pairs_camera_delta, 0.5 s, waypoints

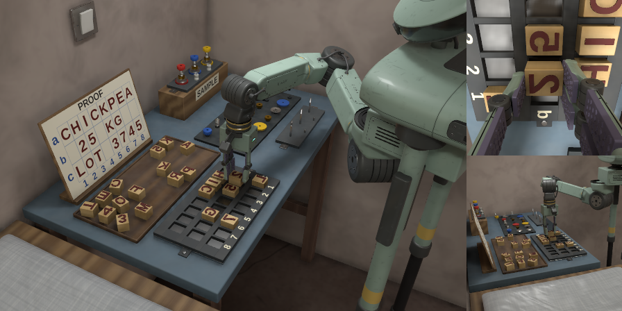R 11 47 1308, -2 81 58, -89 -28 37, 35. Base. Camera 852, 2 -82 -58

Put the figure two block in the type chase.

position x=+0 y=+6 z=+4 rotation rx=+0.0 ry=+0.0 rz=+0.1 grip=-6 | base forward=+0 left=+1 turn_left=+0.0
